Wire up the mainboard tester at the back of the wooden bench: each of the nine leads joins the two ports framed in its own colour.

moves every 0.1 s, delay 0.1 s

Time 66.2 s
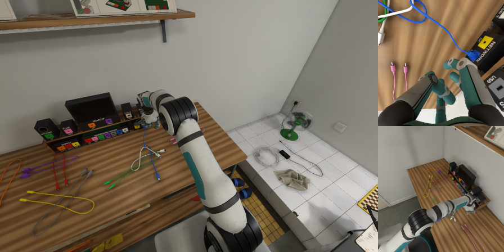C543 R441667430496598520514481597041t500528600i521493646m517523647r483523647l479493647e494570337

R548499481493532500500
R548499481494531500500
R547500481495531499500
R547500481495532498500
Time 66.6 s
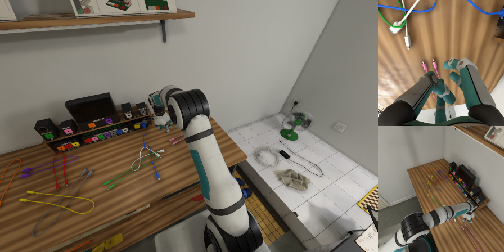C543 R462667422503599511557489582041t500528600i521493646m517523647r483523647l479493647e501561334

R547501481495532498500
R547501482496531498500
R547501482497531497500
R546502483497531497500
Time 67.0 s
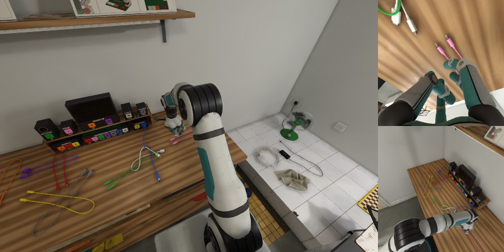C543 R482668414509600502588491547041t500528600i521493646m517523647r483523647l479493647e509555331

R545502483497532496500
R545503483497532496500
R544503484498531496500
R543504484498531496500
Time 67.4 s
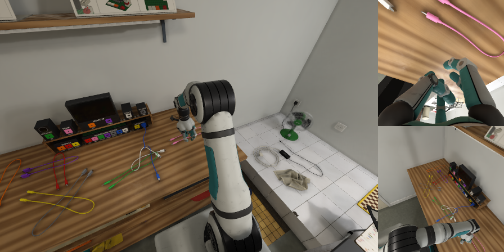C543 R501670407512599493599488502041t500528600i521493646m517523647r483523647l479493647e516552329

R542504484498531495500
R541505484498531495500
R540505485498531494500
R538506486498532494500
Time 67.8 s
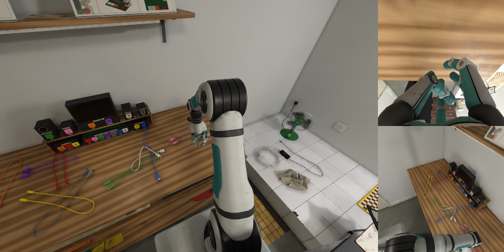C543 R517672401514598485591482463041t500528600i521493646m517523647r483523647l479493647e523550329

R536507487499532493500
R533509488499531493500
R527509490499528493500
R517508494499521494500
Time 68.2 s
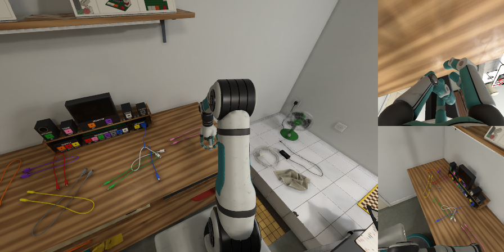C543 R532675395514596476562473426041t500528600i521493646m517523647r483523647l479493647e529551330

R508505497499513496500
R503503498500506498500
hold
R500499499
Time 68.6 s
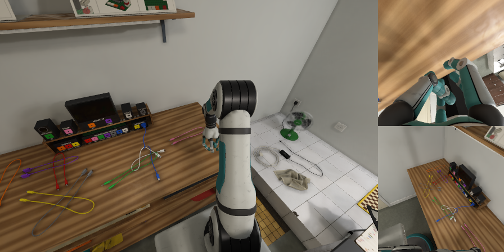C543 R537678393514595472542469415041t500528600i521493646m517523647r483523647l479493647e530553332

hold
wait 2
R500499499
R499499499
hold
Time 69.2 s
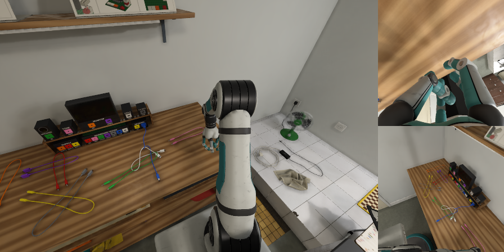C543 R537678393514595473542469415041t500528600i521493646m517523647r483523647l479493647e530553332

hold
hold
B500502500
B500509500
B500519500
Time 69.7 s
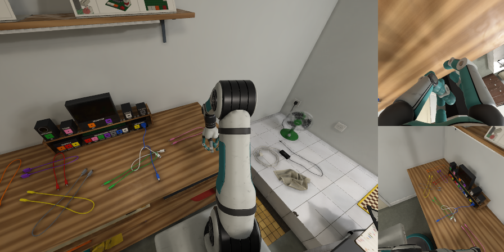C543 R537678393514595473542469415041t500528600i521493646m517523647r483523647l479493647e530553332

B500530500
B500540500
B500549499
B500556499
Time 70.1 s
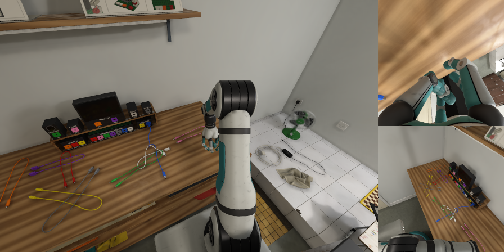C543 R536678392514595472542469415041t500528600i521493646m517523647r483523647l479493647e527553330

B500561499
B500565500
B500567500
B500567500
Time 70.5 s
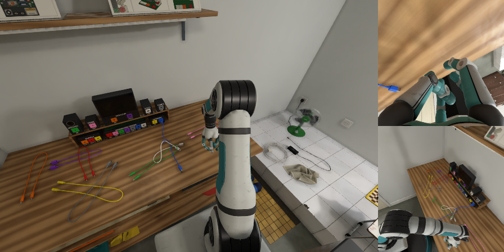C543 R528680390514595472542469415041t500528600i521493646m517523647r483523647l479493647e521555329

B500566499
B500563499
B500558499
B500552500
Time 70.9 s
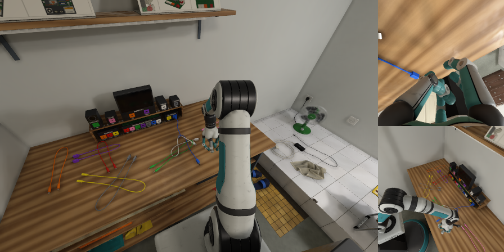C542 R538679396514595472541469414041t500528600i521493646m517523647r483523647l479493647e528554334

B500544500
B500535500
B500525500
B500514500
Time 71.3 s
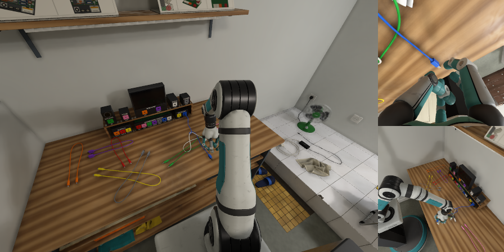C544 R537680391514595472541469414041t500528600i521493646m517523647r483523647l479493647e529555330

hold
hold
hold
hold
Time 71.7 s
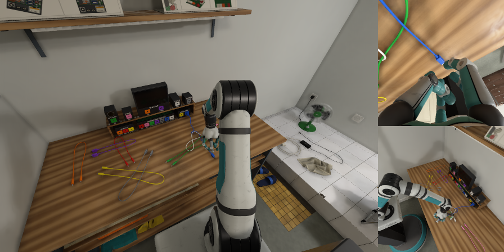C543 R539679392514595473542469415041t500528600i521493646m517523647r483523647l479493647e533554331

hold
hold
hold
hold
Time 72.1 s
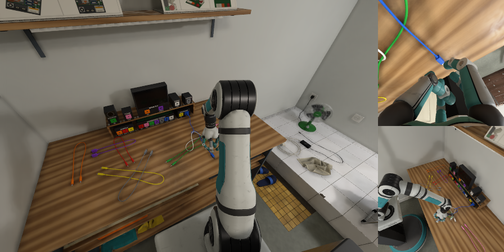C543 R538679392514595473542469415041t500528600i521493646m517523647r483523647l479493647e532554331

hold
Ri513496500l488496499
Ri518494503l484495502
Ri526491506l474492506
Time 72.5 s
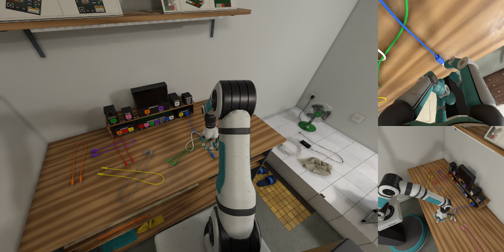C543 R538679392514595473542469415041t500528600i526492646m517523647r483523647l474492647e532554331

Ri526491504l474491504
Ri527491501l473491502
Ri527491498l473491498
Ri527491496l473491496
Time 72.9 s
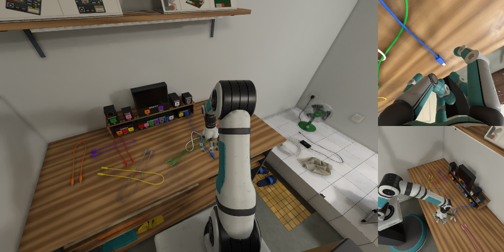C543 R538679392514595473542469415041t500528600i553483651m517523647r483523647l448483652e532554331

Ri527491493l473491493
Ri526492491l474492491
Ri525492488l474492488
Ri524492486l476492486
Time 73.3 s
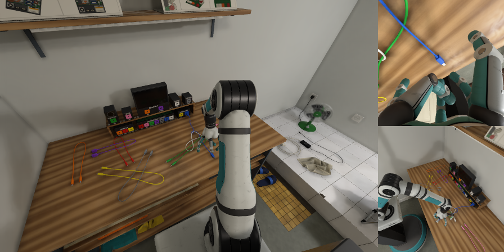C543 R538679392514595473542469415041t500528600i589471644m517523647r483523647l412471644e532554331

Ri519494487l480493487
R500501500
R500508502503500501500l494498495
R499516504505501503500
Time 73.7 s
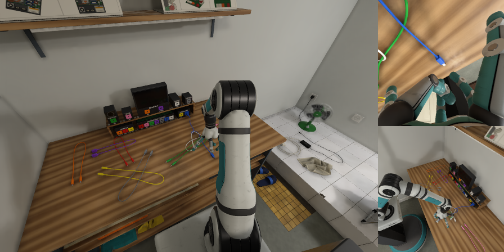C543 R538680392514595473543470415041t500528600i611464631m517523647r483523647l389464631e532554331

R499520504506501503500
R499520504506501503500
R499517502
R500514500502500501500
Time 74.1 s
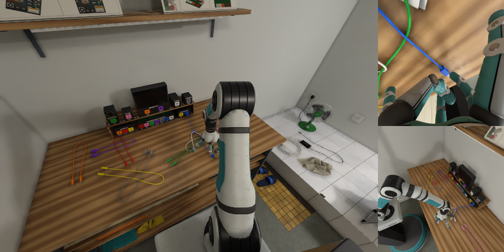C543 R537689394509598480542478412041t500528600i611464630m517523647r483523647l389464629e533556333

R500509500
R500505499
R498502499499500499500
R496500498
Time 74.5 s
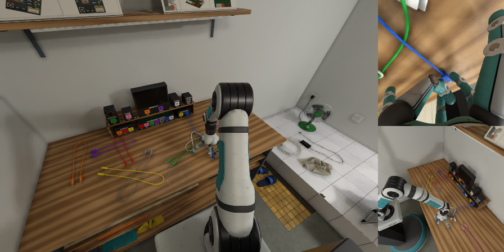C543 R537693394509598481543479412041t500528600i612464630m517523647r483523647l389464629e533558335

R495497497498500499500
R495495496498500499500
R495496497498500499500
R495497497498500499500
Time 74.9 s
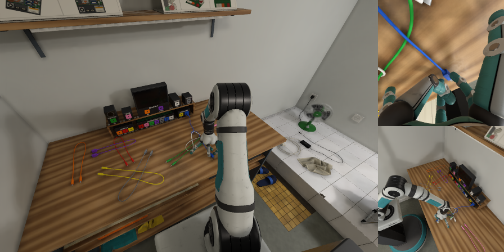C543 R535692393511597478542476413041t500528600i612464630m517523647r483523647l389464629e531558335

R495498497498500499500
R495498497498500499500
R495499497498500499500
R495500497498500500500
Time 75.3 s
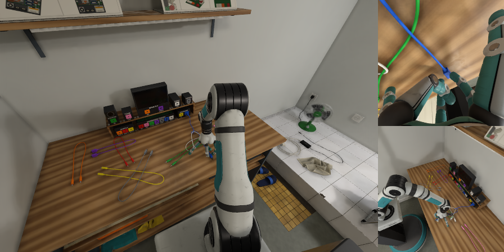C543 R533691392512596476542473413041t500528600i612464630m517523647r483523647l389464629e530559336

R493500496498500500500
R492500496498500499500
R495500497
hold
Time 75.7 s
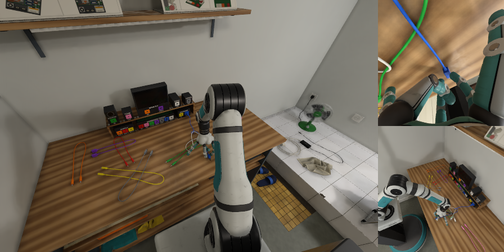C543 R530691391513595473542470414041t500528600i612464630m517523647r483523647l389464629e528559336

hold
hold
R500495499
R500492499
R500493499
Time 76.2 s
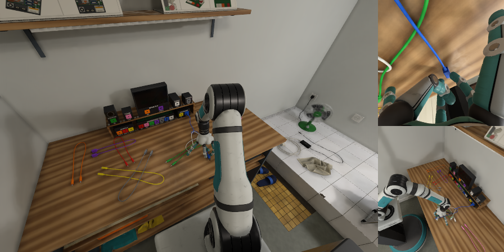C543 R530691391514595473542469414041t500528600i612464630m517523647r483523647l389464629e528559336

hold
hold
hold
Rm493490500r507490500
hold
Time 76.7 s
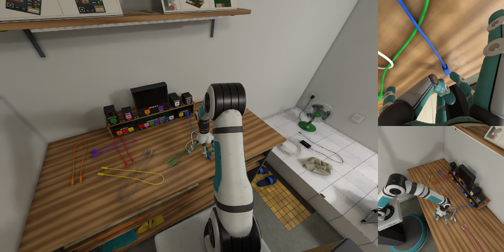C543 R530689391514595473542469414041t500528600i612464630m517523647r483523647l389464629e528558335

hold
hold
hold
Rr501500500
hold
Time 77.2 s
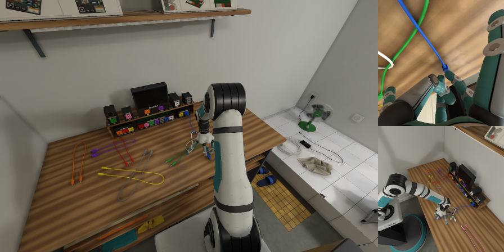C543 R530689391514595473542469414025t500528600i612464630m510513647r490513647l389464629e528558335

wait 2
R506498499504506501500
R511497498508512503500
R513496497510515504500
R512496498509514504500
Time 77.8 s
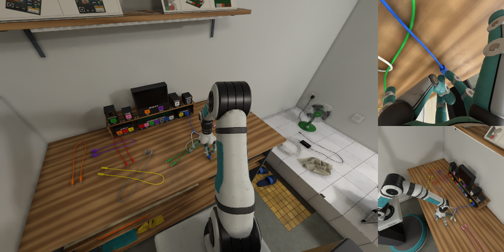C543 R532689390508597479532477408025t500528600i612464630m510513647r491513647l389464629e530556333

R507498499505508502500
R503501499502503500500
R500504499
R499505499
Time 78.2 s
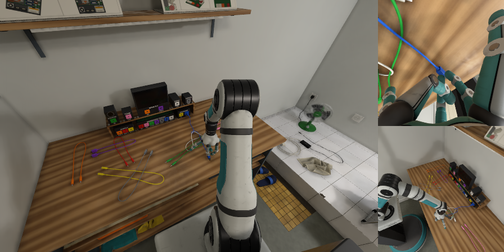C543 R535689391504599484522484404025t500528600i612464630m510513647r491513647l389464629e533553330

R496503499
R492502498
R490502497r497499501
R490501496r495499501
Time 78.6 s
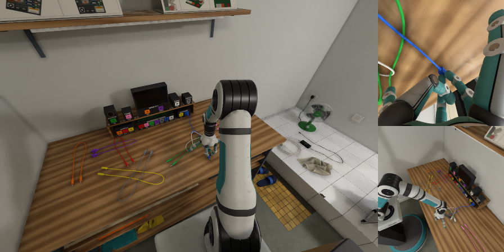C543 R532690390504599485523484404024t500528600i612464630m510513647r493513646l389464629e532554330

R490501496r492500502
R490501496m496500499r493501502
R491501497m496500499r500501501
R493501498r504501500
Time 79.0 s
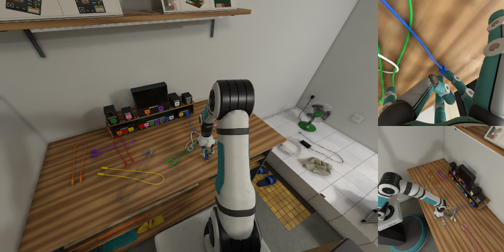C543 R528690389504599485523484404026t500528600i612464630m509513646r485512648l389464629e530554330

R496501498500500501500m498500500r505500499
R498500498m500501501
Rm503501502
Rm505502503
Rm508503504
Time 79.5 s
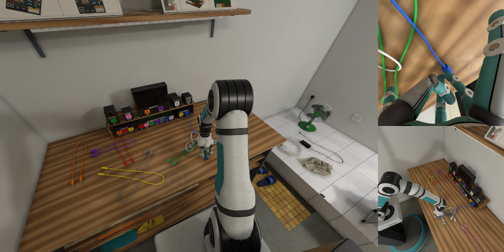C543 R526690389504599485523484404023t500528600i612464630m508512646r490513647l389464629e529553330

Rm509504504
Rm510509501r494510500
Rm507509500
Rm505511500r494509500
Rm503512499
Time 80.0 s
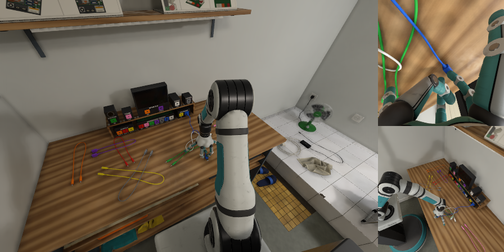C543 R526690389503599484523484404034t500528600i612464630m515517646r486520647l389464629e529553330

Rm502513498
Rm503511498
Rm501501500
Rm500495502
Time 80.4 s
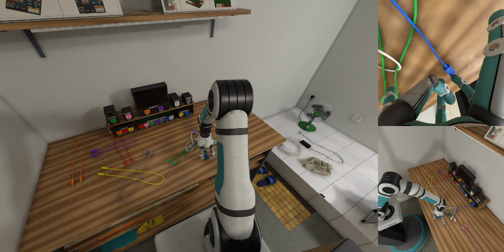C543 R526691389503599484523484404044t500528600i612464630m516529645r484523647l389464629e529553330

Rm499493502
hold
hold
hold
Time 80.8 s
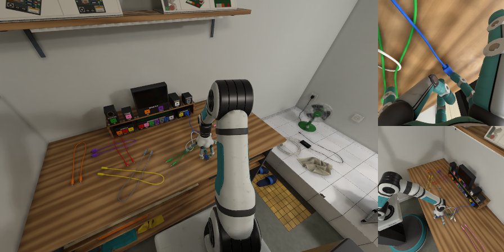C543 R526691389503599484523484404042t500528600i612464630m517525647r484523647l389464629e529553330

hold
R501502500496499499500
R501504500492498498500
R501505501490498498500
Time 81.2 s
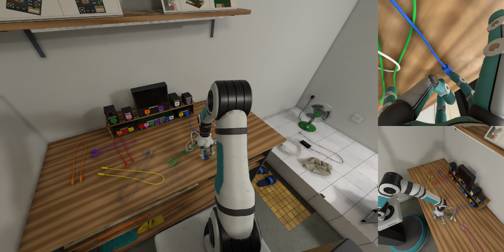C543 R526691389505598481523480405041t500528600i612464630m516524646r483523647l389464629e529554331

R501504500491498498500m501499500
R503504501494499498500
R505504502m502498501
R506505501m503497501
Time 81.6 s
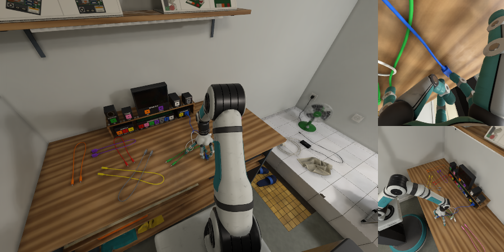C543 R527692389509595470524469408041t500528600i612464630m516524646r483523647l389464629e528560336

R505505500m504496502
R502505504m504495502
R499504508m500497501
R499500506m498501500
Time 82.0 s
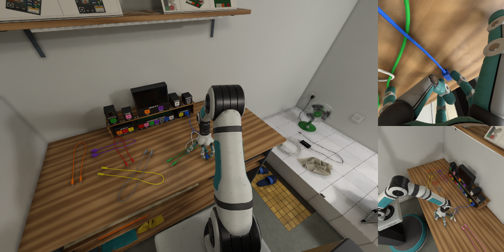C543 R528694390508595470524468408041t500528600i612464630m520522648r483523647l389464629e529561338

Rm497502499
hold
Rm499502499
hold
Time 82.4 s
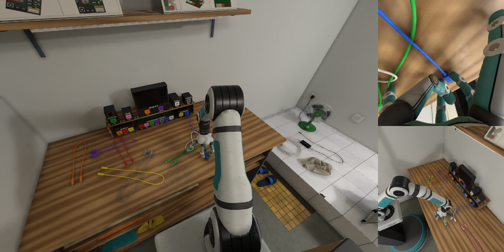C543 R528694392508595470524469408040t500528600i612464630m517522647r483523647l388464629e529562339

R500498499
R501490499
R501483499
R500487500
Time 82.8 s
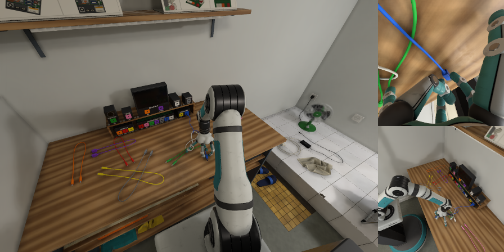C543 R528692392508595470524469408041t500528600i612464630m517523647r483523647l388464629e529561338

R500495500
hold
hold
Rm493490500r507490500
hold
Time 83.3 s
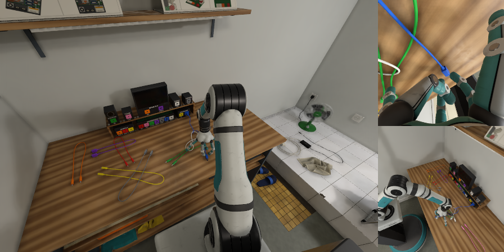C543 R528689392508595470524469408041t500528600i612464630m517523647r483523647l388464629e529560337

hold
hold
hold
Rm499499500
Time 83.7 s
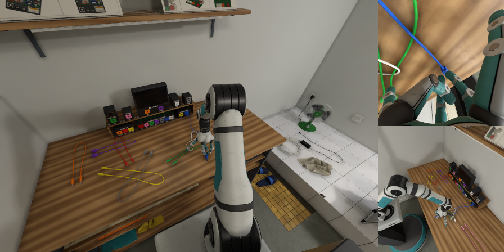C543 R528689392508595470524469408025t500528600i612464630m510514647r490514647l388464629e529560337

hold
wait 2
R501498497504504502500
R502497495508507504500
R502497496507505503500
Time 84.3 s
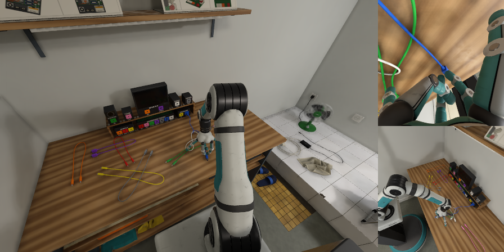C543 R528689392507596472523471407025t500528600i612464630m510513647r490513647l388464629e529559335

hold
hold
hold
R501499499
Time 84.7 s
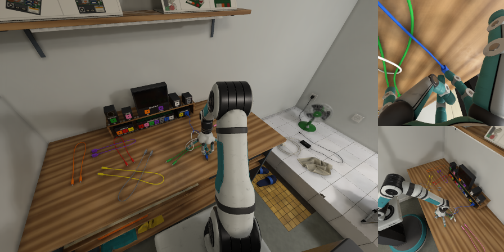C543 R528689391503597477519477405024t500528600i612464630m510513647r490513647l388464629e531556333

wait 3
Rm507510500r493510500
hold
hold
Rr497504500
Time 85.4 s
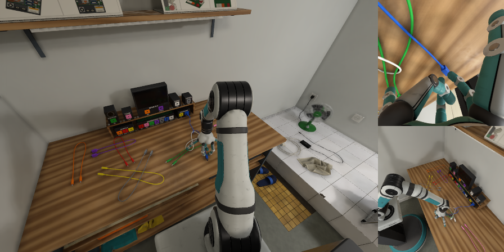C543 R529689391503597477519477405036t500528600i612464630m515520647r485520647l388464629e531556333

hold
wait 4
Rm493490500r507490500
hold
hold
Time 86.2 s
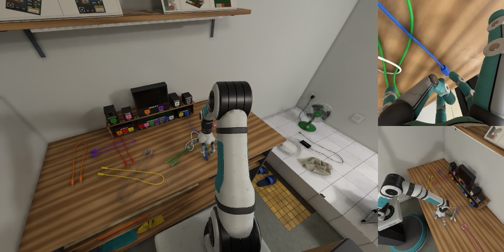C543 R529689391503597477519477405038t500528600i612464630m516522647r484522647l388464629e531556333

Rr503496499
hold
hold
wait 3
R499498496504499500500
